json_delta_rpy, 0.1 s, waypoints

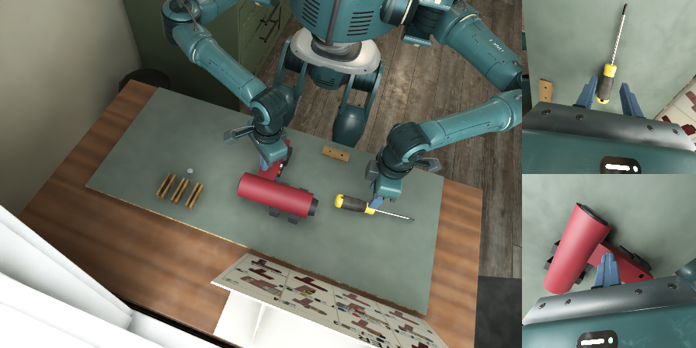R 488 -47 81, 1 0 -100, -65 -76 -1, 0. L 480 229 90, 0 0 -100, 99 13 0, 42. Base. Camera 973 99 839, -51 -16 -85, -36 93 3

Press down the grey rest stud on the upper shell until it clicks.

{"right": {"position": {"x": -0.3, "y": -1.0, "z": -14.9}, "rotation": {"roll": -0.3, "pitch": 0.4, "yaw": 0.1}}, "left": {"position": {"x": 1.1, "y": -0.2, "z": -0.9}, "rotation": {"roll": 0.0, "pitch": -0.1, "yaw": -0.1}}}
